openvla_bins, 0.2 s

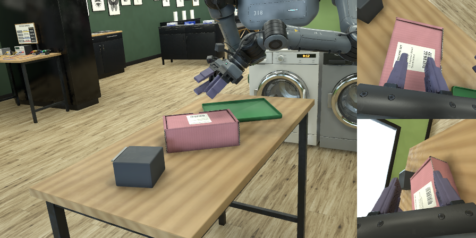R 75 -128 1321, -80 51 -33, 2 57 82, 60. L 109 -91 1200, -66 72 19, -8 -32 94, 33. Base. Camera 460, -9 -95 -30

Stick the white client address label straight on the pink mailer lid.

128 128 128 128 128 128 164 144 120 123 123 130 124 164 128 128 128
